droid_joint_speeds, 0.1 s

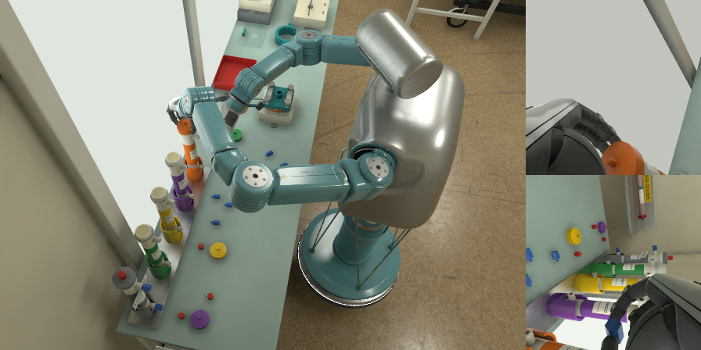R joints 89 1 -79 77 67 -47 -40, 563 169 221, 61 16 -77, -25 97 0, 3, tips 18 34 105, 22 59 107, 6 45 63. L joints 114 40 -97 86 85 -59 28, 630 183 282, 0 0 -100, -93 37 0, 44, tips 16 -16 124, 22 -75 125, 4 -76 125. Torso joints 259. Base. Camera 136 873 1254, 18 -52 -83, -93 -37 3

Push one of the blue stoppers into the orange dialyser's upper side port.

[0.02, -0.04, 0.01, -0.08, 0.04, 0.00, -0.05, 1.00, 0.005, 0.012, -0.002, -0.001, -0.015, -0.010, 0.000, 0.000, 0.000, 0.00, 0.00, 0.00, 0.01, 0.00, 0.00, 0.01, 0.70, 0.000, 0.000, 0.000, 0.000, 0.000, 0.000, 0.000, 0.000, 0.000, 0.000, 0.000, 0.000, 0.00]
